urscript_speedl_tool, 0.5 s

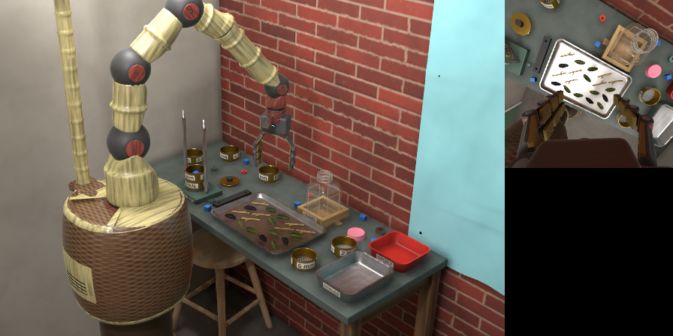R 71 1046 2120, -1 100 0, 93 1 -36, 102. Base. Camera 2046, 0 45 89, 100 0 0

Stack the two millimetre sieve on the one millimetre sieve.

speedl(in_tool([-0.085, 0.252, 0.139, -0.01, 0.01, -0.37]), a=5)
rq_move(58)
set_base([0.000, 0.000, 0.000])
